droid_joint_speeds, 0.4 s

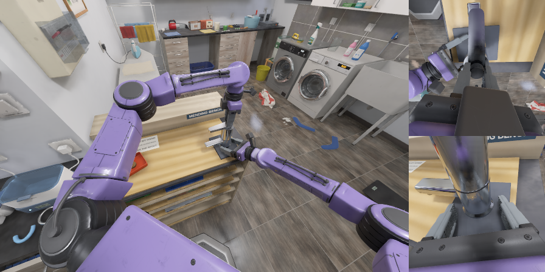R joints 77 21 76 79 -29 -9 112, 580 117 41, 33 86 -39, 93 -35 0, 78. L joints 109 26 75 71 -36 -110 -157, 590 139 195, -1 1 -100, 82 57 0, 25. Torso joints 758. Base. Head 26 48. Camera 116 33 612, 60 29 -74, 44 -90 0

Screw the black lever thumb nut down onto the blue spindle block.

[0.00, 0.00, 0.00, 0.00, 0.00, 0.00, 0.00, 0.17, 0.00, 0.00, -0.01, 0.01, -0.01, 0.02, -0.02, 0.79, 0.000, 0.000, 0.000, 0.000, 0.00, 0.00]
